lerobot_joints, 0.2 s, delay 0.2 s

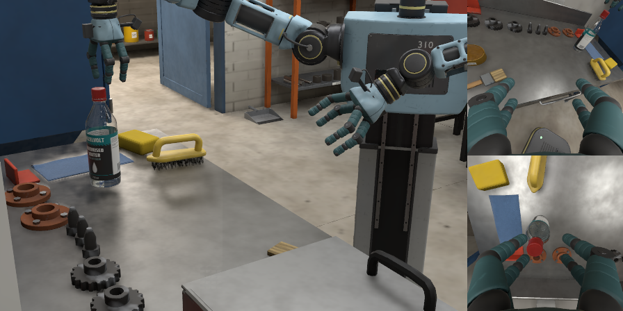R joints 1 114 -6 52 -68 101 94, 319 -688 1162, 0 1 -100, 66 75 1, 51, tips 19 -34 131, 19 34 131, -19 34 131, -19 -34 131. L joints 115 19 -110 115 -107 20 -29, 395 -164 1086, 20 -78 -59, -86 -43 28, 92, tips 19 54 131, 19 -54 132, -19 -54 132, -19 54 132. Torso joints 720. Camera 1670 -53 1497, -91 -22 -35, -24 97 0
{"right_j1.pos": 1.4, "right_j2.pos": 113.7, "right_j3.pos": -5.9, "right_j4.pos": 52.4, "right_j5.pos": -68.0, "right_j6.pos": 101.1, "right_j7.pos": 94.1, "right_grip.pos": 46, "right_thumb_x.pos": 18.6, "right_thumb_y.pos": -33.9, "right_thumb_z.pos": 130.7, "right_index_x.pos": 18.6, "right_index_y.pos": 33.5, "right_index_z.pos": 130.9, "right_middle_x.pos": -18.6, "right_middle_y.pos": 33.5, "right_middle_z.pos": 130.9, "right_ring_x.pos": -18.6, "right_ring_y.pos": -33.5, "right_ring_z.pos": 130.9, "left_j1.pos": 114.9, "left_j2.pos": 18.8, "left_j3.pos": -110.4, "left_j4.pos": 115.3, "left_j5.pos": -106.7, "left_j6.pos": 19.9, "left_j7.pos": -29.3, "left_grip.pos": 82, "left_thumb_x.pos": 18.6, "left_thumb_y.pos": 54.1, "left_thumb_z.pos": 131.1, "left_index_x.pos": 18.6, "left_index_y.pos": -53.7, "left_index_z.pos": 131.5, "left_middle_x.pos": -18.6, "left_middle_y.pos": -53.7, "left_middle_z.pos": 131.5, "left_ring_x.pos": -18.6, "left_ring_y.pos": 53.7, "left_ring_z.pos": 131.5, "t1.pos": 720.0}

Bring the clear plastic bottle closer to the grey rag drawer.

{"right_j1.pos": -19.5, "right_j2.pos": 116.0, "right_j3.pos": 4.0, "right_j4.pos": 34.3, "right_j5.pos": -61.9, "right_j6.pos": 100.8, "right_j7.pos": 86.8, "right_grip.pos": 46, "right_thumb_x.pos": 18.6, "right_thumb_y.pos": -34.2, "right_thumb_z.pos": 130.8, "right_index_x.pos": 18.6, "right_index_y.pos": 33.8, "right_index_z.pos": 131.0, "right_middle_x.pos": -18.6, "right_middle_y.pos": 33.8, "right_middle_z.pos": 131.0, "right_ring_x.pos": -18.6, "right_ring_y.pos": -33.8, "right_ring_z.pos": 131.0, "left_j1.pos": 107.1, "left_j2.pos": 19.0, "left_j3.pos": -109.4, "left_j4.pos": 113.1, "left_j5.pos": -118.7, "left_j6.pos": 15.7, "left_j7.pos": -29.3, "left_grip.pos": 82, "left_thumb_x.pos": 18.6, "left_thumb_y.pos": 54.3, "left_thumb_z.pos": 131.1, "left_index_x.pos": 18.6, "left_index_y.pos": -54.1, "left_index_z.pos": 131.4, "left_middle_x.pos": -18.6, "left_middle_y.pos": -54.1, "left_middle_z.pos": 131.4, "left_ring_x.pos": -18.6, "left_ring_y.pos": 54.1, "left_ring_z.pos": 131.4, "t1.pos": 720.0}
